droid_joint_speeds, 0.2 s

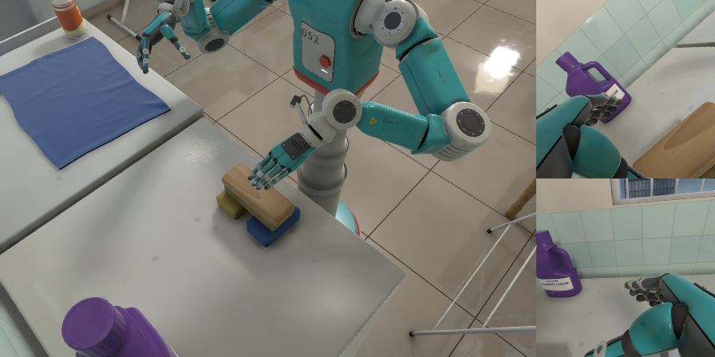R joints 40 31 -1 129 51 -87 76, 377 -116 262, 31 79 -53, 94 -34 4, 63, tips 10 -8 81, 14 69 82, 3 70 83, -8 70 80, -19 69 68. L joints 41 63 -38 132 39 -62 63, 366 137 155, 26 -30 -92, -96 2 -28, 63, tips 10 14 78, 14 -76 78, 2 -77 79, -8 -77 76, -19 -75 63. Torso joints 386. Camera 671 448 729, -41 -43 -81, -70 71 -2

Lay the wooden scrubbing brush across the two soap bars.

[0.00, 0.00, 0.00, -0.01, 0.00, 0.00, 0.00, 0.00, 0.000, 0.000, 0.000, 0.000, 0.000, 0.000, 0.000, 0.000, 0.000, 0.000, 0.000, 0.000, 0.000, 0.000, 0.000, 0.03, 0.47, 0.34, 0.24, 0.34, 0.16, 0.06, 0.00, 0.000, 0.000, 0.000, 0.000, 0.000, 0.000, 0.000, 0.000, 0.000, 0.000, 0.000, 0.000, 0.000, 0.000, 0.000, 0.000]
